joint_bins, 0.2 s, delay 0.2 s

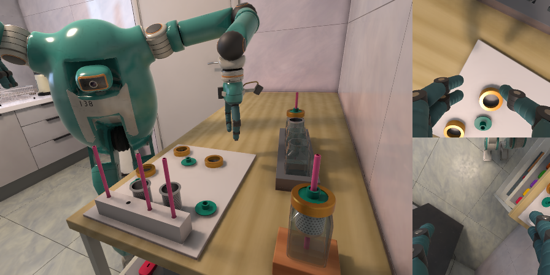R joints 133 75 -99 115 120 -84 -29, 394 -193 303, 0 0 -100, 0 100 0, 126, tips 0 -75 146, 12 74 147, -12 74 147. L joints 74 94 -73 113 -86 74 22, 397 397 99, -2 1 -100, 97 -23 -2, 49, tips 0 34 146, 12 -32 147, -12 -32 147. Torso joints 465. Base. Camera 981 178 337, -90 20 -38, 25 96 -8

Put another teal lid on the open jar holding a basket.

128 128 128 128 128 128 128 255 128 128 128 128 128 128 128 128 128 135 107 118 139 114 127 135 98 128 128 128 128 128 128 128 128 128 128 128 128 128
